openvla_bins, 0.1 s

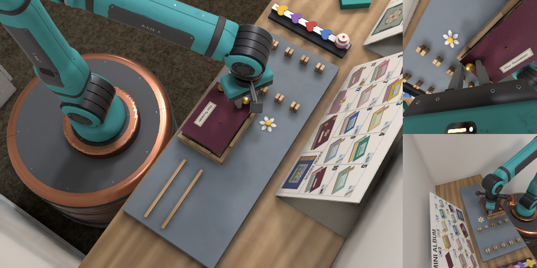R 107 -84 1155, 6 37 93, -91 41 -11, 28. Base. Camera 1140, -5 -37 -93

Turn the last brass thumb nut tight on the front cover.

128 128 128 126 116 99 65 128 128 128
